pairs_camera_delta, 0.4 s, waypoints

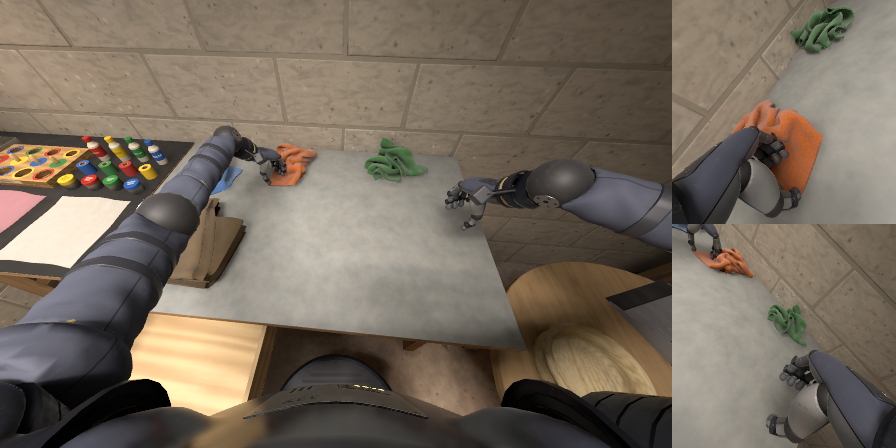R 301 -23 553, 0 61 80, -17 -78 60, 50, tips 15 14 124, 21 79 125, 4 79 126, -12 80 122, -27 82 109. L -221 -171 815, 0 60 80, -62 62 -47, 44, tips 15 -18 124, 21 -77 125, 4 -76 125, -12 -77 121, -28 -79 109. Base. Head 0 53. Camera 1364, 0 -61 -80

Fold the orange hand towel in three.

R: grip=+1 thumb thumb_x=+0 thumb_y=+0 thumb_z=+0 index index_x=+0 index_y=+0 index_z=+0 ring ring_x=+0 ring_y=+0 ring_z=+0 little little_x=+0 little_y=+0 little_z=+0 | L: position x=+1 y=+1 z=+2 grip=+1 thumb thumb_x=+0 thumb_y=+0 thumb_z=+0 index index_x=+0 index_y=+0 index_z=+0 middle middle_x=+0 middle_y=+0 middle_z=+0 ring ring_x=+0 ring_y=+0 ring_z=+0 little little_x=+0 little_y=-1 little_z=+0 | base forward=+0 left=+0 turn_left=+0.0 | head pan=-0.1 tilt=+0.0
